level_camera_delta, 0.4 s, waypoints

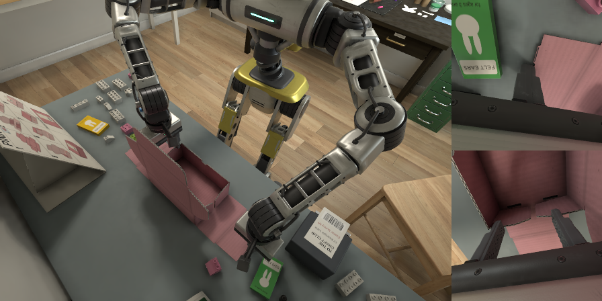R -154 618 473, 1 100 1, -68 1 -73, 72. L 105 685 208, -1 100 1, -73 -1 68, 0. Base. Camera 699, 4 79 62, 100 -5 0

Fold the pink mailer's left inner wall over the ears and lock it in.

R501508501500500500500 L498477502518500527500 B500500500
